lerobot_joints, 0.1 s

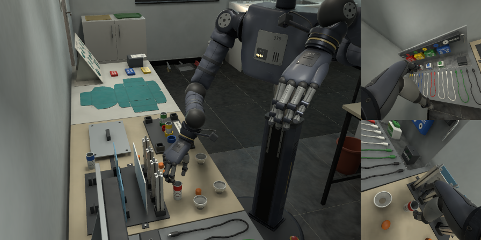R joints 25 12 -44 90 0 -73 44, 554 -54 902, 0 0 -100, 100 2 0, 44, tips 15 18 124, 24 76 125, 6 76 125, -10 40 66, -22 39 60. L joints 99 58 -72 92 75 -84 33, 599 330 1324, 0 0 -100, -100 0 0, 96, tips 15 12 123, 21 -106 124, 4 -106 125, -13 -107 122, -28 -104 102. Torso joints 849. Base. Camera 1203 595 1638, -63 -62 -48, -70 71 1
{"right_j1.pos": 25.2, "right_j2.pos": 11.6, "right_j3.pos": -44.1, "right_j4.pos": 89.8, "right_j5.pos": 0.4, "right_j6.pos": -72.9, "right_j7.pos": 44.1, "right_grip.pos": 45, "right_thumb_x.pos": 14.9, "right_thumb_y.pos": 17.8, "right_thumb_z.pos": 123.9, "right_index_x.pos": 24.1, "right_index_y.pos": 76.4, "right_index_z.pos": 125.3, "right_middle_x.pos": 6.1, "right_middle_y.pos": 76.3, "right_middle_z.pos": 124.9, "right_ring_x.pos": -10.1, "right_ring_y.pos": 40.1, "right_ring_z.pos": 65.9, "right_little_x.pos": -21.7, "right_little_y.pos": 39.2, "right_little_z.pos": 59.6, "left_j1.pos": 99.1, "left_j2.pos": 58.0, "left_j3.pos": -72.3, "left_j4.pos": 92.2, "left_j5.pos": 75.3, "left_j6.pos": -84.4, "left_j7.pos": 32.7, "left_grip.pos": 100, "left_thumb_x.pos": 15.1, "left_thumb_y.pos": 12.0, "left_thumb_z.pos": 123.1, "left_index_x.pos": 21.1, "left_index_y.pos": -105.7, "left_index_z.pos": 124.2, "left_middle_x.pos": 4.0, "left_middle_y.pos": -106.2, "left_middle_z.pos": 125.3, "left_ring_x.pos": -12.5, "left_ring_y.pos": -106.9, "left_ring_z.pos": 121.5, "left_little_x.pos": -28.1, "left_little_y.pos": -104.4, "left_little_z.pos": 102.2, "t1.pos": 849.5, "forward.pos": 0.0, "left.pos": 0.0, "turn_left.pos": 0.0}

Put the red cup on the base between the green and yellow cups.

{"right_j1.pos": 24.8, "right_j2.pos": 11.7, "right_j3.pos": -44.1, "right_j4.pos": 89.2, "right_j5.pos": 0.2, "right_j6.pos": -71.8, "right_j7.pos": 44.2, "right_grip.pos": 45, "right_thumb_x.pos": 14.9, "right_thumb_y.pos": 17.6, "right_thumb_z.pos": 123.9, "right_index_x.pos": 24.0, "right_index_y.pos": 76.5, "right_index_z.pos": 125.3, "right_middle_x.pos": 6.1, "right_middle_y.pos": 75.5, "right_middle_z.pos": 124.8, "right_ring_x.pos": -10.2, "right_ring_y.pos": 39.8, "right_ring_z.pos": 66.1, "right_little_x.pos": -20.7, "right_little_y.pos": 38.8, "right_little_z.pos": 59.7, "left_j1.pos": 99.1, "left_j2.pos": 57.9, "left_j3.pos": -72.3, "left_j4.pos": 92.1, "left_j5.pos": 75.3, "left_j6.pos": -84.3, "left_j7.pos": 32.7, "left_grip.pos": 100, "left_thumb_x.pos": 15.1, "left_thumb_y.pos": 12.0, "left_thumb_z.pos": 123.1, "left_index_x.pos": 21.1, "left_index_y.pos": -105.7, "left_index_z.pos": 124.2, "left_middle_x.pos": 4.0, "left_middle_y.pos": -106.2, "left_middle_z.pos": 125.3, "left_ring_x.pos": -12.5, "left_ring_y.pos": -106.9, "left_ring_z.pos": 121.6, "left_little_x.pos": -28.1, "left_little_y.pos": -104.4, "left_little_z.pos": 102.2, "t1.pos": 849.5, "forward.pos": -0.1, "left.pos": 0.0, "turn_left.pos": 0.0}
